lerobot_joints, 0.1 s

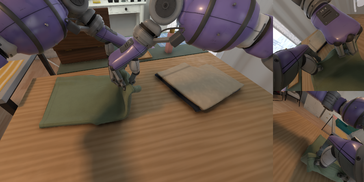R joints 128 47 -79 106 111 -68 -30, 496 -65 130, 0 0 -100, 4 100 0, 4, tips 14 31 125, 21 49 125, 7 51 125, -13 49 122. L joints 129 11 -78 59 110 -74 -46, 610 -68 131, 0 0 -100, 4 100 0, 2, tips 19 -40 124, 25 -59 126, 4 -56 125, -13 -51 121. Torso joints 221. Base. Head -16 45. Camera 218 -22 383, 68 -19 -71, -27 -96 0
{"right_j1.pos": 127.9, "right_j2.pos": 46.7, "right_j3.pos": -78.8, "right_j4.pos": 106.1, "right_j5.pos": 110.6, "right_j6.pos": -67.8, "right_j7.pos": -30.0, "right_grip.pos": 4, "right_thumb_x.pos": 13.6, "right_thumb_y.pos": 31.2, "right_thumb_z.pos": 124.7, "right_index_x.pos": 21.4, "right_index_y.pos": 48.9, "right_index_z.pos": 125.2, "right_middle_x.pos": 7.2, "right_middle_y.pos": 50.8, "right_middle_z.pos": 125.3, "right_ring_x.pos": -13.3, "right_ring_y.pos": 48.8, "right_ring_z.pos": 122.0, "left_j1.pos": 128.9, "left_j2.pos": 11.0, "left_j3.pos": -77.8, "left_j4.pos": 58.9, "left_j5.pos": 110.0, "left_j6.pos": -74.3, "left_j7.pos": -46.2, "left_grip.pos": 3, "left_thumb_x.pos": 19.1, "left_thumb_y.pos": -40.2, "left_thumb_z.pos": 123.5, "left_index_x.pos": 24.8, "left_index_y.pos": -58.8, "left_index_z.pos": 125.7, "left_middle_x.pos": 3.7, "left_middle_y.pos": -56.5, "left_middle_z.pos": 124.6, "left_ring_x.pos": -12.9, "left_ring_y.pos": -51.2, "left_ring_z.pos": 121.3, "t1.pos": 221.0, "forward.pos": 0.0, "left.pos": 0.0, "turn_left.pos": 0.0, "pan.pos": -15.9, "tilt.pos": 45.0}

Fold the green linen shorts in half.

{"right_j1.pos": 129.5, "right_j2.pos": 42.6, "right_j3.pos": -78.6, "right_j4.pos": 104.8, "right_j5.pos": 110.0, "right_j6.pos": -67.8, "right_j7.pos": -26.6, "right_grip.pos": 0, "right_thumb_x.pos": 20.4, "right_thumb_y.pos": 73.5, "right_thumb_z.pos": 103.8, "right_index_x.pos": 17.9, "right_index_y.pos": 24.8, "right_index_z.pos": 112.1, "right_middle_x.pos": 4.7, "right_middle_y.pos": 38.7, "right_middle_z.pos": 118.8, "right_ring_x.pos": -12.9, "right_ring_y.pos": 47.1, "right_ring_z.pos": 121.2, "left_j1.pos": 130.4, "left_j2.pos": 14.4, "left_j3.pos": -78.1, "left_j4.pos": 60.5, "left_j5.pos": 112.1, "left_j6.pos": -75.9, "left_j7.pos": -47.1, "left_grip.pos": 0, "left_thumb_x.pos": 20.6, "left_thumb_y.pos": -75.1, "left_thumb_z.pos": 104.3, "left_index_x.pos": 19.1, "left_index_y.pos": -35.2, "left_index_z.pos": 114.7, "left_middle_x.pos": 4.5, "left_middle_y.pos": -46.0, "left_middle_z.pos": 119.5, "left_ring_x.pos": -12.9, "left_ring_y.pos": -52.0, "left_ring_z.pos": 121.3, "t1.pos": 221.7, "forward.pos": 0.1, "left.pos": 0.1, "turn_left.pos": 0.0, "pan.pos": -15.9, "tilt.pos": 45.0}
